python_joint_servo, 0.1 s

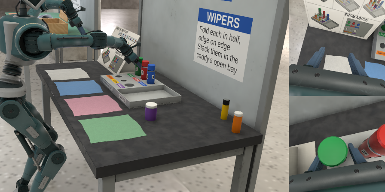R joints 94 20 -107 72 -118 55 -114, 686 -104 946, 65 0 -76, 1 -100 0, 62. L joints 130 60 -104 130 -90 83 -111, 415 220 1106, 50 1 -86, 0 -100 0, 66. Torso joints 377. Base. Camera -164 -1924 1500, 41 84 -35, 91 -42 5
right.servo_j([1.648, 0.348, -1.861, 1.250, -2.068, 0.955, -1.993])
right.gripper.move(0.062)
left.servo_j([2.266, 1.055, -1.817, 2.271, -1.574, 1.447, -1.935])
left.gripper.move(0.066)
torso.move(0.377)
base.move(0.000, 0.000, 0.000)

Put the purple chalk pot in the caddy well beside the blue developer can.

right.servo_j([1.660, 0.359, -1.860, 1.279, -2.069, 0.968, -1.981])
left.servo_j([2.267, 1.056, -1.817, 2.272, -1.573, 1.447, -1.935])
